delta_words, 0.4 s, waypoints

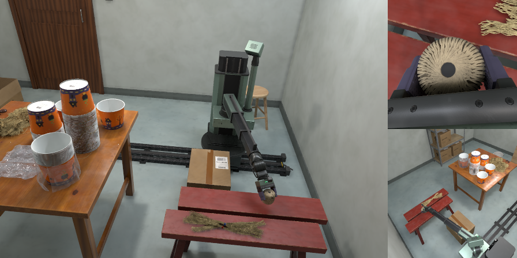R 504 1232 1198, 28 65 -71, -93 0 -36, 71. Base. Camera 1797, 3 54 84, 100 -5 0

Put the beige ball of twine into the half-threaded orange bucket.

R up 7 tipaway 1 close 10 B500500500
